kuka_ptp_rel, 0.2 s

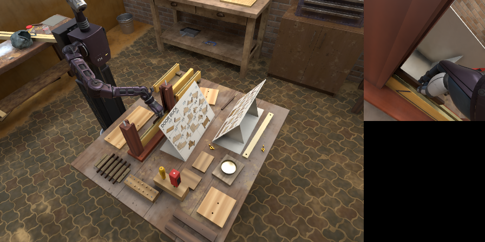R joints 77 25 -102 76 45 -53 73, 618 -72 123, -1 1 -100, 100 -1 -1, 3, tips 13 31 105, 20 46 107, 5 46 105, -8 34 50, -17 32 47. Torso joints 741. Base. Camera 1355 -767 1232, -40 50 -77, 83 55 -8

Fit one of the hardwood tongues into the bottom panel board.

PTP_REL {A1 -1.04, A2 0.68, A3 0.12, A4 1.45, A5 -4.03, A6 0.27, A7 3.39}
GRIP(0.0)
